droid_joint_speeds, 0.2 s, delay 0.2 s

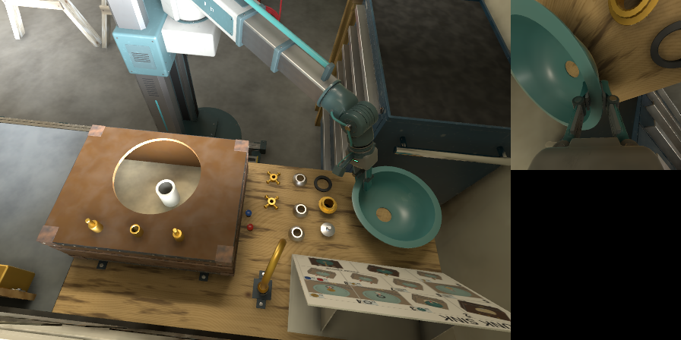R joints 41 84 121 141 0 -57 -90, 666 -545 65, 34 -30 -89, -66 59 -46, 15. Torso joints 633. Camera 362 -970 823, -3 49 -87, 99 11 3

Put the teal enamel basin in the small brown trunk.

[0.01, 0.12, -0.006, -0.006, 0.00, -0.11, -0.01, 1.00, 0.000]
